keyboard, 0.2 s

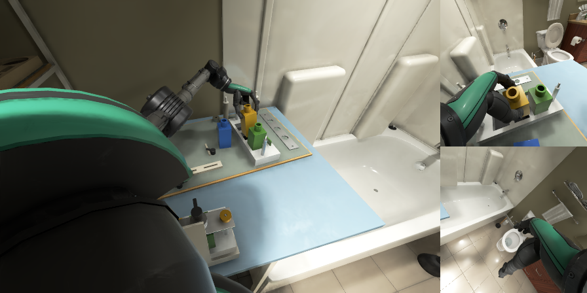R 584 46 -138, 0 100 0, 76 0 65, 96, tips 15 -12 123, 21 106 124, 4 106 125, -13 107 122, -28 104 102. L 104 400 619, 25 86 -45, -94 10 -33, 46, tips 15 -15 124, 23 -76 125, 7 -76 125, -10 -42 56, -22 -42 51. Base. Head 50 42. Camera 558, -2 69 73, 100 2 0

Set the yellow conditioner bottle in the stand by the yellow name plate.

L> f1 x14
